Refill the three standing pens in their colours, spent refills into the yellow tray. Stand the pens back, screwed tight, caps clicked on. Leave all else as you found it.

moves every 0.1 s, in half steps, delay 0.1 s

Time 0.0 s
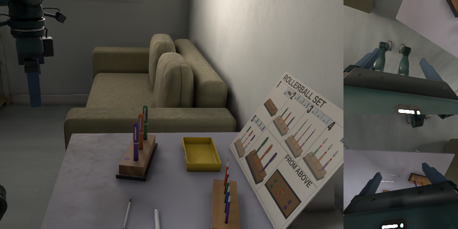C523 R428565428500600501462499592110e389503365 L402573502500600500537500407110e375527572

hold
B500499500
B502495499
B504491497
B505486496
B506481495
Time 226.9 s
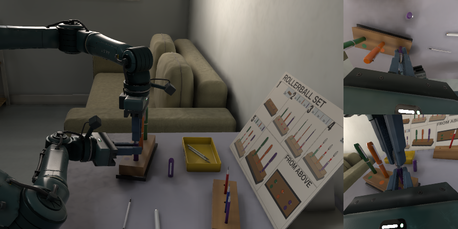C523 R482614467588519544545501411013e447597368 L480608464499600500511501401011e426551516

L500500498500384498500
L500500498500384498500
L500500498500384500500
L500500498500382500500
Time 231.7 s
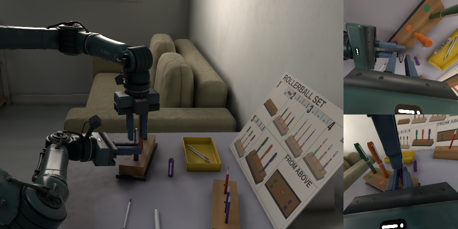C523 R482614467588519544545500411013e447596368 L480608463500600501598500520023e426552516

L500500500500616502500
L500500500500614502500
L500500500498614501500
L500500500498614500500
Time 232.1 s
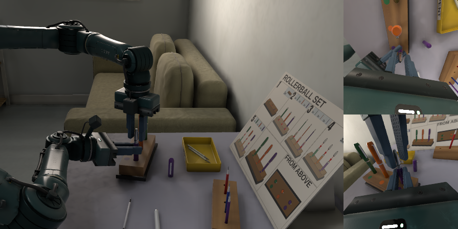C523 R482614467588519544545500411013e447596368 L480608463499600501581501441023e426552515

L500500502500616500500
L500500500500616500500
L500500500500616502500
L500500500500614502500
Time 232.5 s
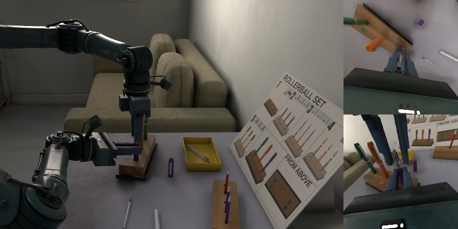C523 R482614467588519544545500411013e447596368 L480608464500600500510501400023e426551516

L500500500500590500500
L500500500500546500500
hold
hold
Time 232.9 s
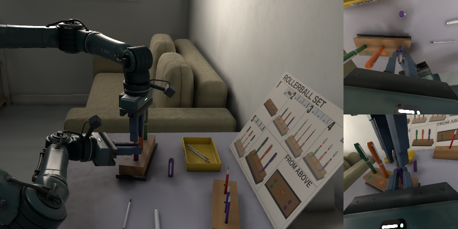C523 R482614467588519544545500411013e447596368 L480608464500600501469501405023e426551516

hold
L500500500500500500477
hold
hold
L500500498
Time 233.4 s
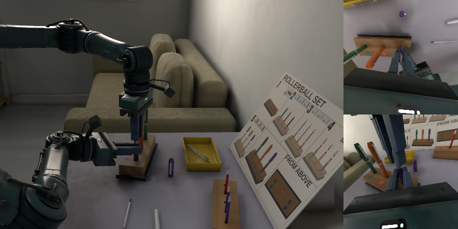C523 R482614467588519544545500411013e447596368 L480608464500600501469501405011e426551516

hold
hold
L500500498500476500500
L500500498500436500500
L500500498500406498500
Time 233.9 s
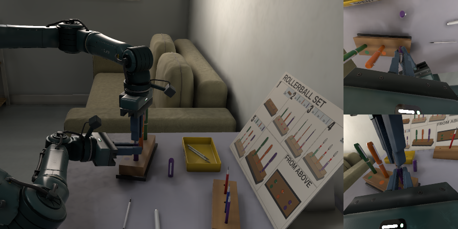C523 R482614467588519544545500411013e447597368 L480607464499600501481501402011e426551516

L500500498500396498500
L500500498500394498500
L500500498500392500500
L500500498500392500500
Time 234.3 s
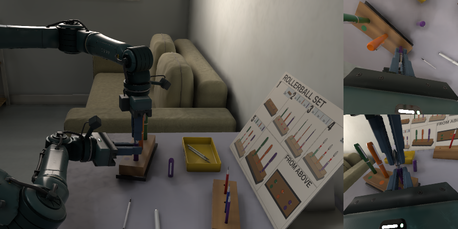C523 R482614467588519544545501411013e447597368 L480607464499600501553501415011e426551516

L500500498500392498500
L500500498500394498500
L501500496500394498500
L501500496500392498500
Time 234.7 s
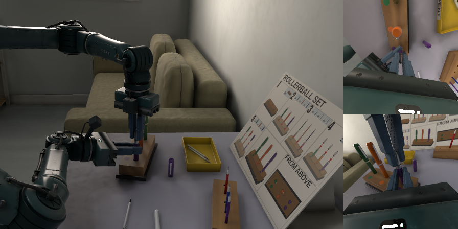C523 R482614467588519544545501411013e447597368 L480607464499600501597501476011e426552516

L501500496500392498500
L501500496500394498500
L503500497500394498500
L503500497500392498500
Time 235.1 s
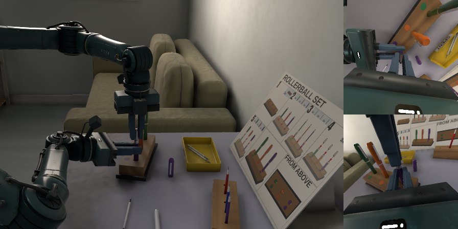C523 R482614467588519544545501411013e447597368 L480607464499600501587500550011e426553516

L503500497500392498500
L502500499500392498500e500494502
L502500499500394498500
L502500499501394496500
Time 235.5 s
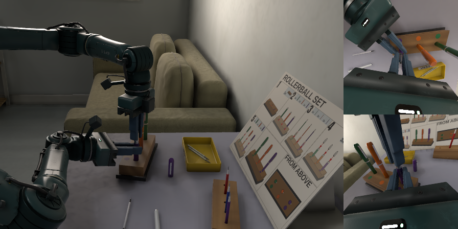C523 R482614467588519544545501411013e447597368 L480607464499600501527500596011e426552516

L502500499501392496500
L502500499500392498500
L504500499500392498500
L504500499502394499500
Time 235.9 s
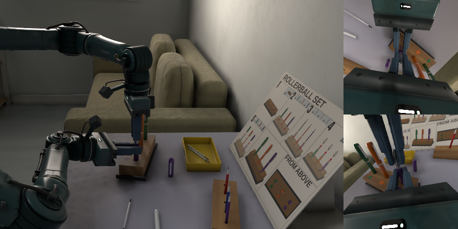C523 R482614467588519544545500411013e447597368 L480607464499600500453499588011e426553516

L502500500502394499500
L502498500500390498500
L502498500500388498500
L502496500500388500500
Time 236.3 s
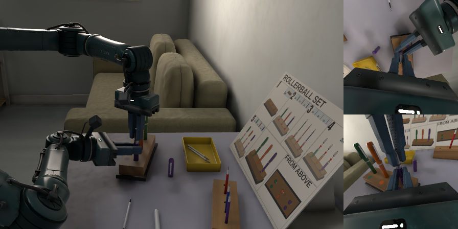C523 R482614467588520544545500411013e447597368 L480607464500600501404500529011e426554516

L500496500500388500500
L500496500500412500500
L500500500500454500500
hold
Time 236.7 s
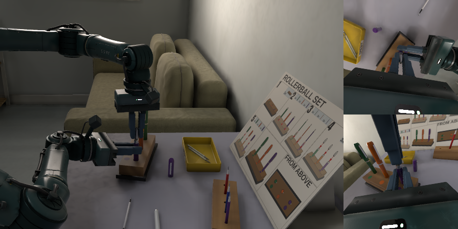C523 R482614467588519544545500411013e447597368 L480606464499600500408500461011e426554516

hold
hold
L500484500
L500464500502498500500
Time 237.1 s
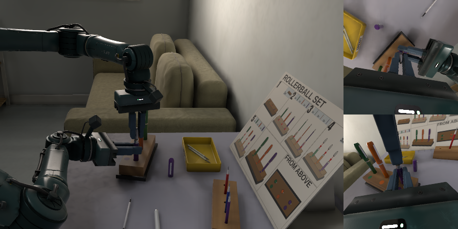C523 R482614467588519544545500411013e447597368 L480606464499600500409500459011e426554516

L500440500500492500500
L501426502500484500500
L508426525500478500500
L516436547500476500500
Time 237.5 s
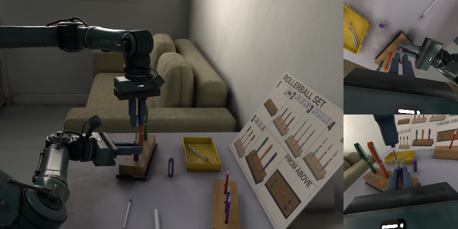C523 R482614467588519544545500411013e447597368 L481593464500600500412500452011e426547516

L522450571500476500500
R500500500500500500510 L526460582500478500500
R500498500500500500507 L527462585500478500500
R500492500 L527464585502478500500
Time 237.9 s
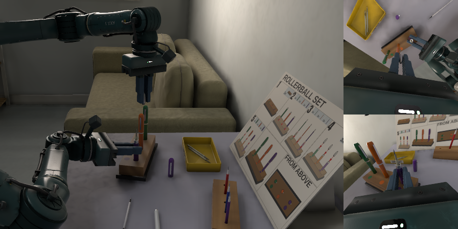C523 R482614467588519544545500411020e447597368 L486583479499600500422499438011e424542520

R500476500 L526464582502478500500
R500462500 L525468578500478500500
R500458500 L520474562500482498500
R500464500 L513482542502488499500
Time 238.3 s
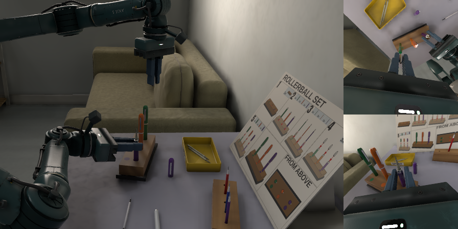C523 R482608467588519544545500411020e449595368 L491576496499600500433499426011e422538521

R500476500 L506490520
L503498505
hold
hold
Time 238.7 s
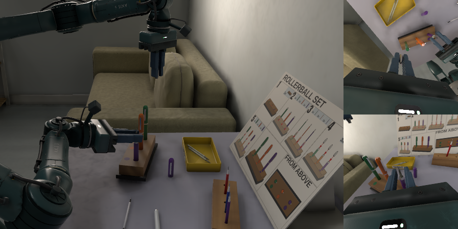C523 R482604467588519544545500411020e449594368 L492574500500600501435501424011e422537521

R500502500500500500487
hold
hold
hold
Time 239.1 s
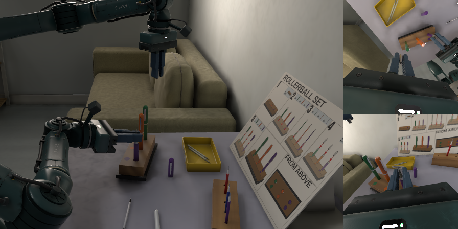C523 R482605467588519544545500411006e449594368 L492574500500600501435501424011e422537521

hold
hold
R500476500
R500450500
R501424502
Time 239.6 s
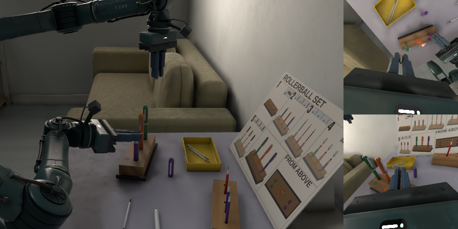C523 R482601467588519544545500411006e450592368 L492574500500600501435501424011e422537521

R502410500500502500500e524460512
R500402502
R500402500
R502404500
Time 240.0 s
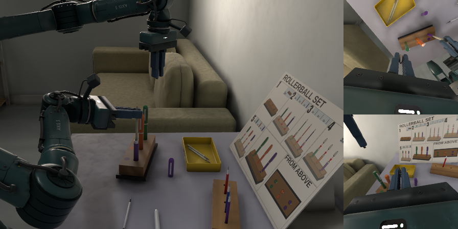C523 R482582467588519544545500411006e455584371 L492574500500600501435501424011e422537521

R502410500
R500428502
R500452500
R500476500
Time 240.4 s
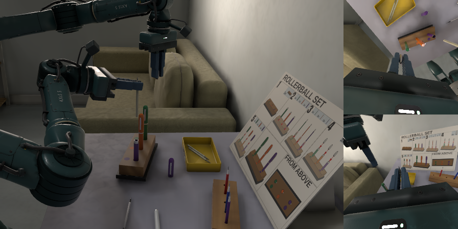C523 R482566467588519544545499411006e458577375 L492574500500600501435501424011e422537521

hold
hold
hold
hold
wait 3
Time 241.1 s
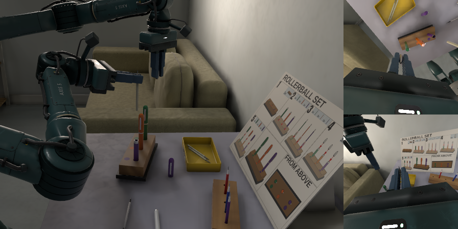C523 R482564467588519544545499411006e458577375 L492574500500600501435501424011e422537521

R500500502 B500501503
B500503511
R500500502 B500506524
B500509537
B500511548
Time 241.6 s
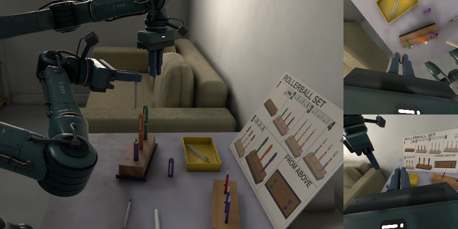C523 R479564474586519548549500413006e461577383 L488574507500600501439501421011e415537527

B500514557
B500516566
B499518572
B499518577
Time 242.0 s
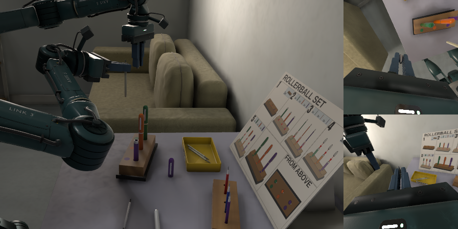C523 R466564500576519562564499423006e464577409 L469574535500600501454501411011e393537542

B499519578
B499519578
B499518576
B500517572
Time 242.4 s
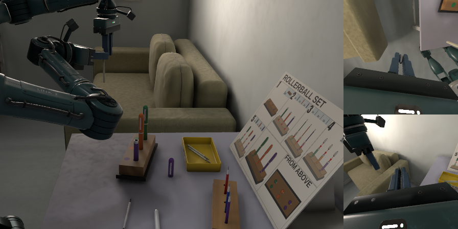C523 R443564530560519578579499439006e461577440 L437574564499600501475500403011e361537553

B500516566
B500514557
B500511547
B500508536
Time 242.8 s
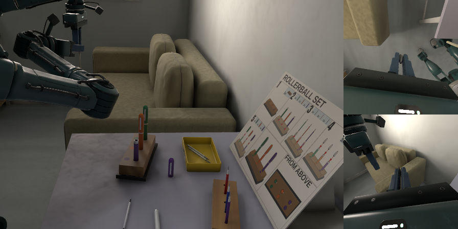C523 R419564549544519588589499455006e454577463 L407574582499600500493500400011e337537557

B500505524
B500503511
R502500499
hold
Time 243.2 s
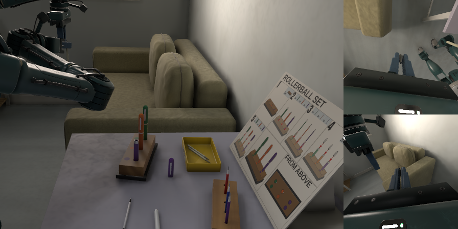C523 R411564554539519590592499461006e452577469 L397574586499600500499500400011e330537558

hold
hold
R522506486500508507500
R547514473499516516500
